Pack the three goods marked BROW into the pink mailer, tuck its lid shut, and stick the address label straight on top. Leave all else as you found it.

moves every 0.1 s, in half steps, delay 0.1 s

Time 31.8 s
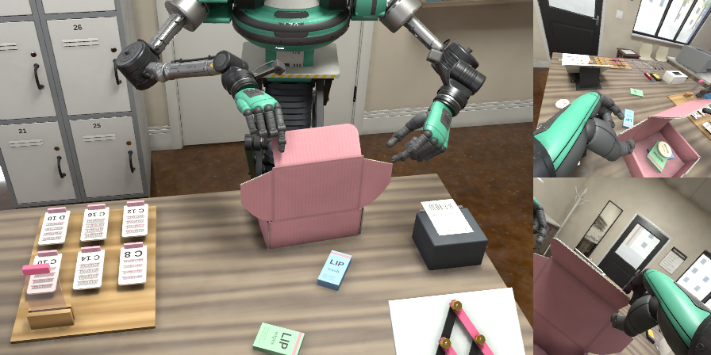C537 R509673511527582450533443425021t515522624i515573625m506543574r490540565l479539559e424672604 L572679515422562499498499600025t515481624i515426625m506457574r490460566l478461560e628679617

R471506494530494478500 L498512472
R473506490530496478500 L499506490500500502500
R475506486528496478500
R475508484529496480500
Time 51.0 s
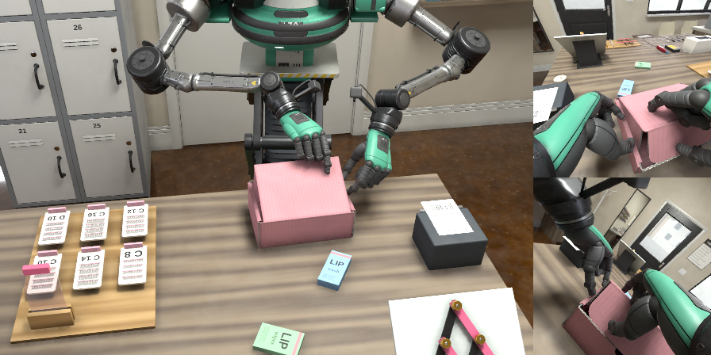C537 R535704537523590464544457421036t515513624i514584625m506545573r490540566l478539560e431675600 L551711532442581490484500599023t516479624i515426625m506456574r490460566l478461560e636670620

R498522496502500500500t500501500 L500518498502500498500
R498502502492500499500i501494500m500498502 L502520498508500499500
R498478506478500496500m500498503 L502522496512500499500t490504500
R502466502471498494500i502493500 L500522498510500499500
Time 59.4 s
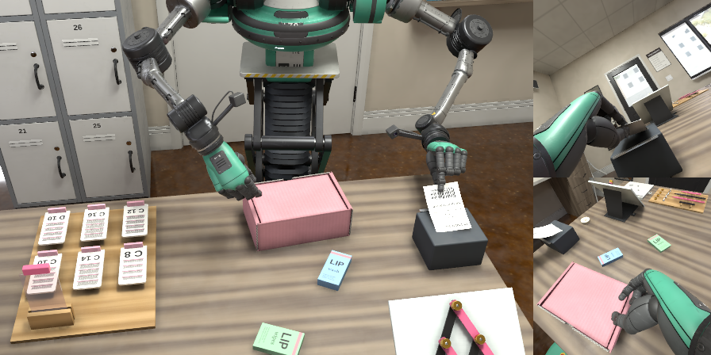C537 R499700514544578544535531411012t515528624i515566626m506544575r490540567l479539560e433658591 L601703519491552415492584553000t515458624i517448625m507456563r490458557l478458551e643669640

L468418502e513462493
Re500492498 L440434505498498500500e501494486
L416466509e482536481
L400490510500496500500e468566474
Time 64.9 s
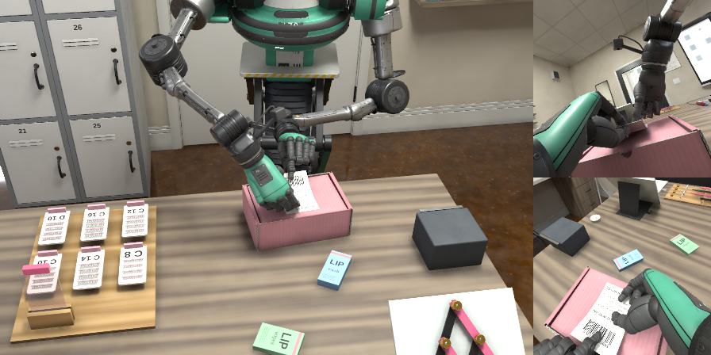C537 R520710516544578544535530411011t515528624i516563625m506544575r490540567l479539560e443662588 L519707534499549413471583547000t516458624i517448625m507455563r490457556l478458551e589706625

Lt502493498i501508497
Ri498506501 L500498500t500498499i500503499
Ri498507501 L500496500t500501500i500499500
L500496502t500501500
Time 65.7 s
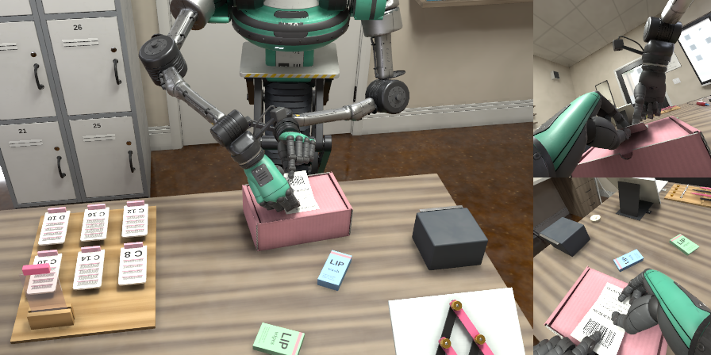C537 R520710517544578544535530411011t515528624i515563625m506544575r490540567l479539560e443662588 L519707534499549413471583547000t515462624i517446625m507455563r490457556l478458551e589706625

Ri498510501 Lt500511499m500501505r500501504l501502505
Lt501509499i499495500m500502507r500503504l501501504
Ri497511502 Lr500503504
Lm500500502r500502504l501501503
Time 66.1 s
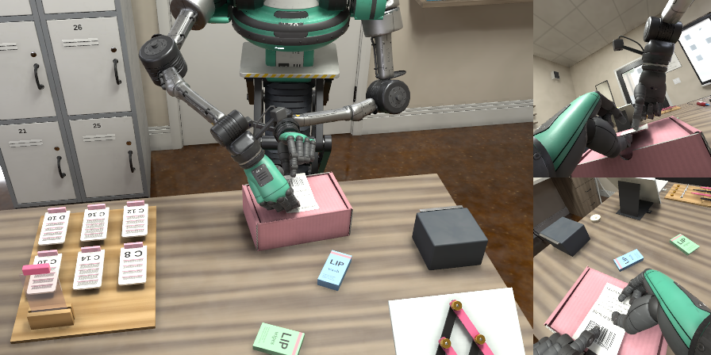C537 R520710517544578544536530411011t515528624i516563624m506544575r490540567l479539560e443662588 L519707534499549413471583547012t515473624i516436625m507456568r490459560l478460555e589706625

Ri497512502 Lm499500502r500500502
Lt501500500r500500502l500501503
Ri497513502 Lt501499501m500500502r500500502
Lt501498501m500500502
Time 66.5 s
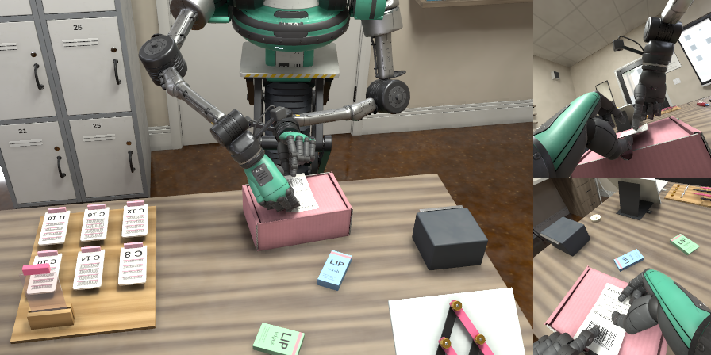C537 R520710517544578544536530411011t515528624i515563625m506544575r490540567l479539560e443662588 L519707534499549413471584547014t515475624i515435625m506457572r490461564l479461558e589706625

Ri497514502 Lt501497501r500499501l500499501
hold
Ri498514501 Lt501498500
hold
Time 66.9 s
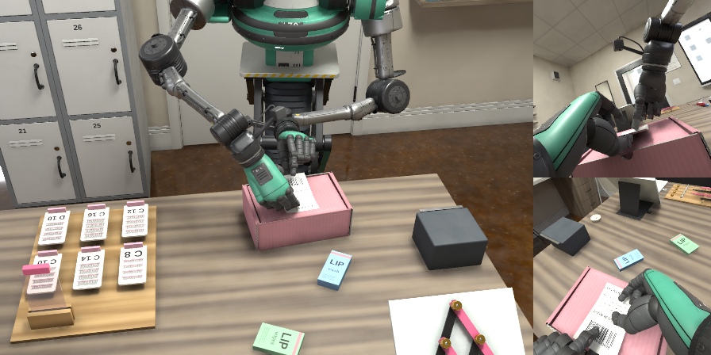C537 R520710517544578544536530411011t515528624i515564625m506544575r490540567l479539560e443662588 L519706534499549413471583547011t515472625i515435625m506457574r490460566l478461559e589706625

Ri498515501 Lt500499500
Lt500499500
Lt500499500
Ri497515502
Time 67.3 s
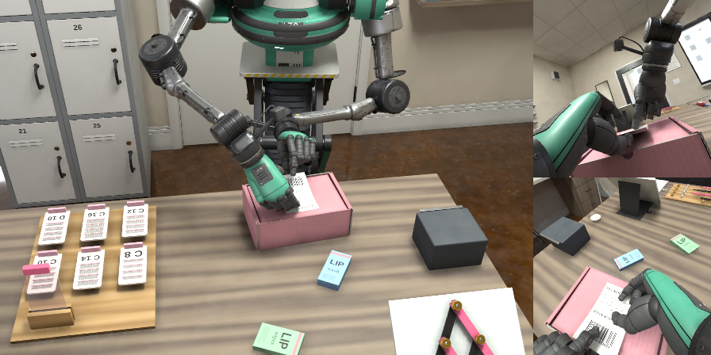C537 R520710517544578544536530411012t515528624i515565625m506544575r490540567l479539560e443662588 L519706534499549413471583547010t515471625i515435625m506457574r490460566l478461560e589706625

R500510500
Ri497515502
hold
Ri497515502
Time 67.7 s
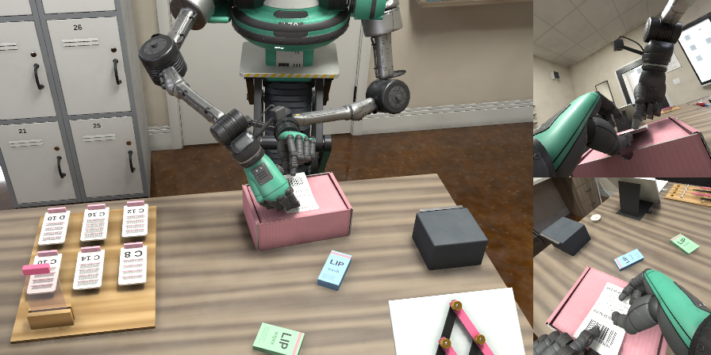C537 R520710517544578544536530411012t515528624i515565625m506544575r490540567l479539560e442662588 L519706534499549413471583547010t515470625i515435625m506457574r490460566l478461560e589706625

hold
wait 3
Lt499501500
hold
hold
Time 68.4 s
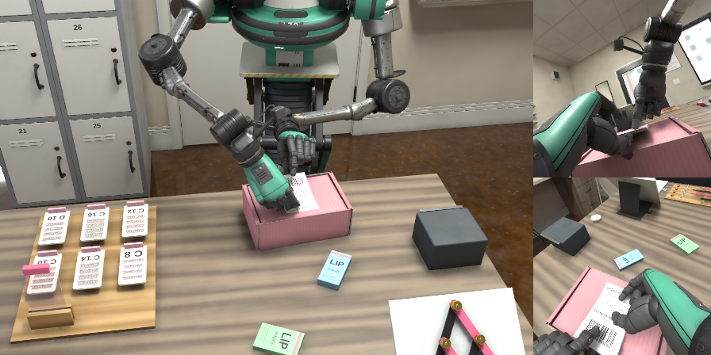C537 R520710517544578544536530411012t515528624i515565625m506544575r490540567l479539560e442662588 L519706534499549413471583547010t515471625i515435625m506457574r490460566l478461560e589706625

Ri497516502
hold
L500502500
L500504504
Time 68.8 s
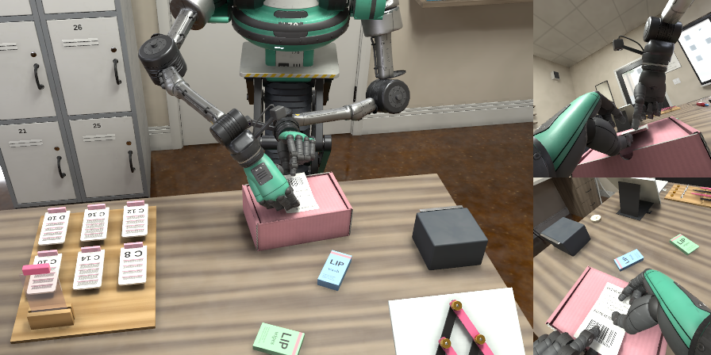C537 R520710517544578544536530411012t515528624i515565626m506544575r490540567l479539560e442662588 L518706534499549413471583547011t515471625i515435625m506457574r490460566l478461560e589706625

L498504504t500499500
L498502502
L500502502
L500504502
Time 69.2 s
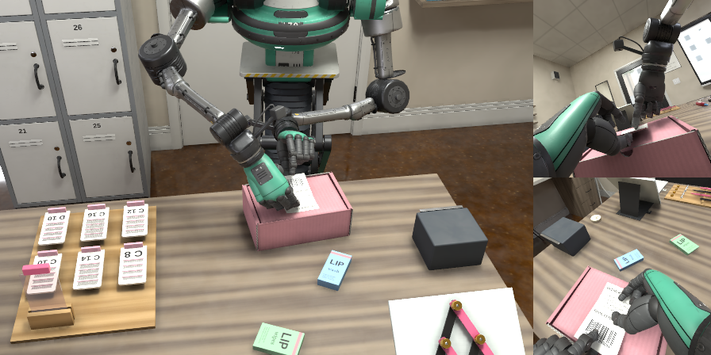C537 R520710517544578544536530411012t515528624i515565626m506544575r490540567l479539560e442662588 L518707536499549413471583547010t515471625i515435625m506457574r490460566l478461560e589706625

hold
Ri497516501
hold
Ri498516500
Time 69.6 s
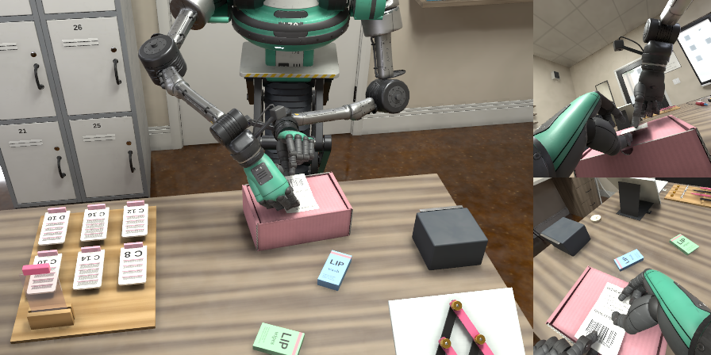C537 R520710517544578544536530411012t515528624i515565626m506544575r490540567l479539560e442662588 L518707536499549413471583547010t515471625i515435625m506457574r490460566l478461560e589707626

hold
hold
Ri497516502
hold
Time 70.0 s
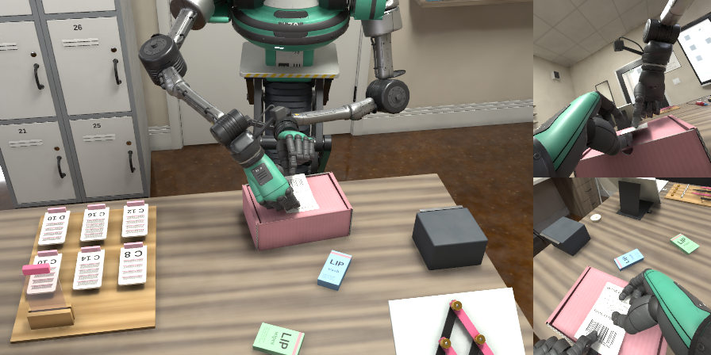C537 R520710517544578544536530411012t515528624i515566624m506544575r490540567l479539560e442662588 L518707536499549413471583547010t515471625i515435625m506457574r490460566l478461560e589707626

L502502496
hold
hold
hold
L495500514
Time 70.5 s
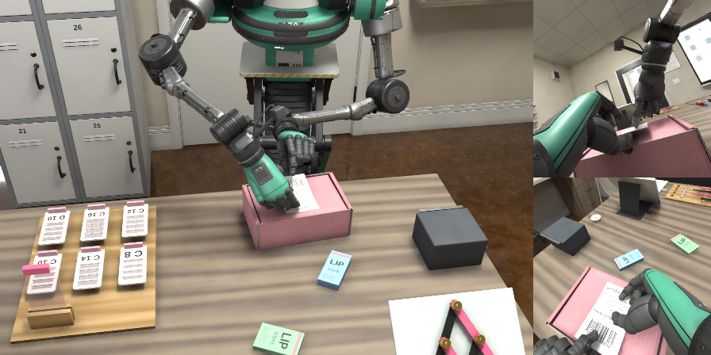C537 R520710517544578544536530411012t515528624i515566625m506544575r490540567l479539560e442662588 L518707536499549413471583547010t515471625i515435625m506457574r490460566l478461560e589707626

R500508500 L495498533t500503500i499497500
R499492508500500500500i497516502 L509488541t500509500i499492500
R495474516496500498500 L529476542502500502500t500512500i500489500
R494474527484500495500i498509501 L554470528510504505500i500491500
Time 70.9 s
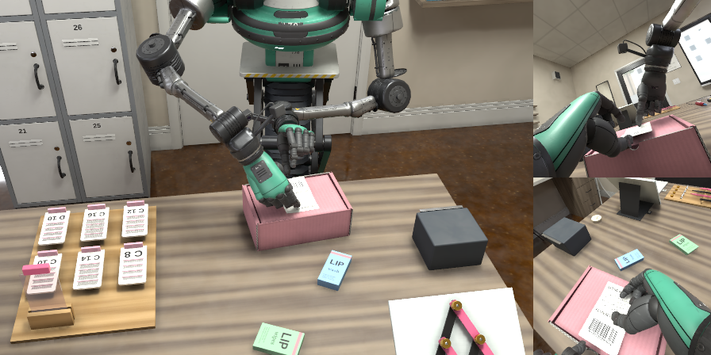C537 R519709518544578544536529411018t515528624i513577627m506544575r490540567l479539560e441662588 L519705543499549413471583547018t515476625i515430625m506456574r490460566l478461560e591707629

R491482537473500490500i501493500 L573468512519510509500e586476517
R489500541471500486500i502488499 L576472500525514510500
R491512535471500486500i502488499 L574478492527516512500
R496524522479498490500i501492498 L569482489529516512500
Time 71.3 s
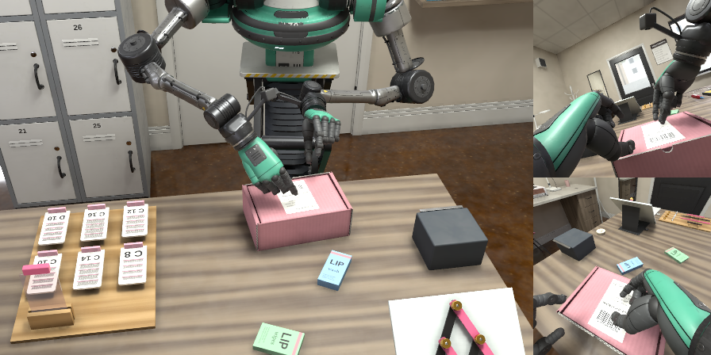C537 R517707525550582528537509407015t515528624i514572627m506544575r490540567l479539560e428664596 L534700545489561422470573562028t515483625i515423625m506456574r490460566l478461560e607703633

R499528510490498495500 L569482487529514512500
R500530502496500498500 L571482484529514514500e584432501
R500526500i500499500 L571484486529514514500e586418501
R500516500 L567484489527514512500e581410504
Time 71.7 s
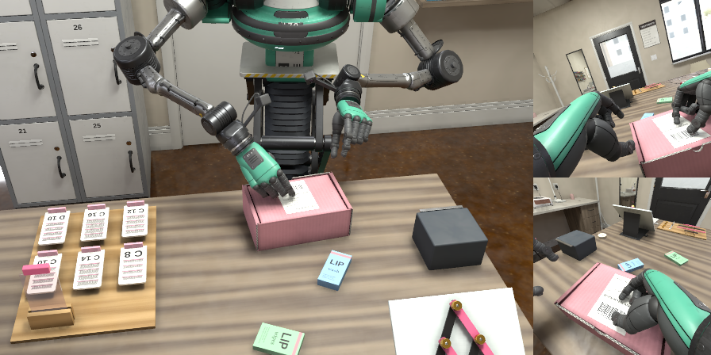C537 R517712527553582521537500407012t516527624i515566625m506544575r490540567l479539560e424668601 L548697543474575439473555579028t515483625i515423625m506456574r490460566l478461560e625691635

Rt499503499i500499500m500500499r500500499 L559486489525514510500
R500514502t499508498i500494498m500500497r500500497l500501498 L547490488521510508500
Rt500512497i501490497l500500497 L533492491515506507500
Rm500500497r500500497 L518496495508504503500
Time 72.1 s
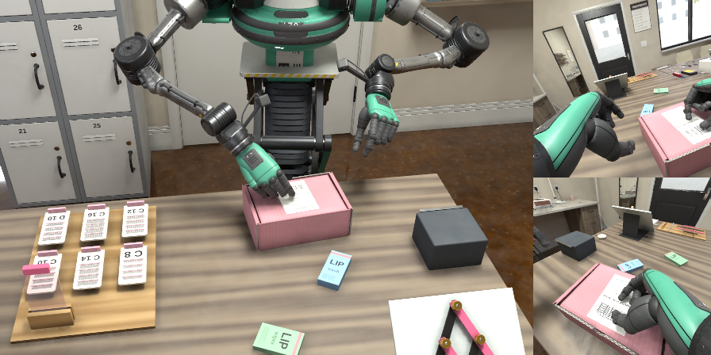C537 R517712527553582521537499407007t516531623i516563624m506544573r490540565l479539558e424668601 L560694542464581454477540589028t515483625i515423625m506456574r490460566l478461560e640673636

Rm500500497r500500497l501500497
Rt498502500i500499501m500500497r500500497
Rt497498501i499502502m500500497r500500497l501501498
Rt497495501i499505502m500500497r500500497l500501498
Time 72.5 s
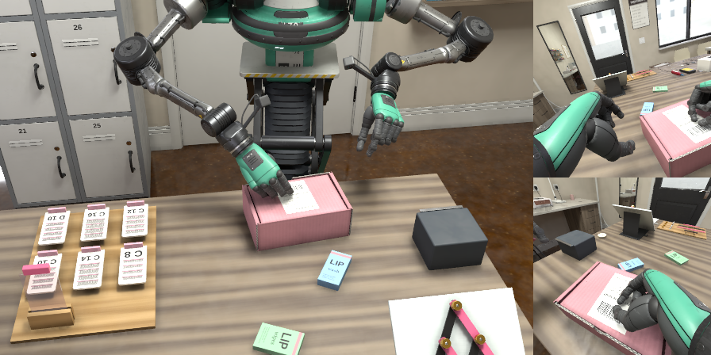C537 R517712527553582521537500407000t518538622i517556623m506544569r490540561l479539555e424668601 L561694542462582457478537590028t515483625i515423625m506456574r490460566l478461560e642669636

R500514500t497494502i498507502r500501498
R500516502m500500501r500501500l500500501
R500516502t497494501i498509502r500501502
Rt497493501m500500503r500500503l500500503 L500500498
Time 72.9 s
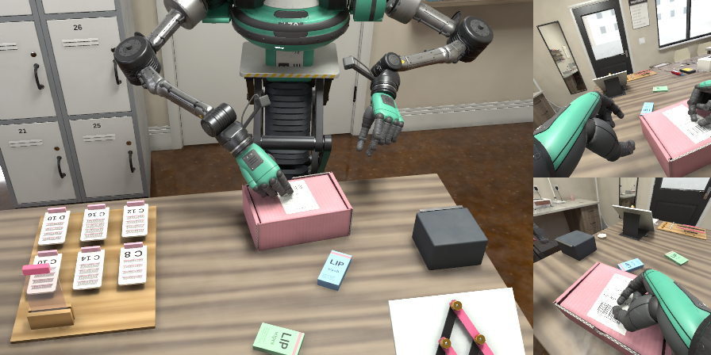C537 R517712527553582521537499407000t518537622i517556623m507544567r490541560l479540554e424668601 L561694542462582457478537590028t515483625i515423625m506456574r490460566l478461560e642669636

Rt497492502m500500503
Rr500500502l500499502
R500514502i498509503m500500502
R500496502t497490502i498511503m500500502r500500502l500500501
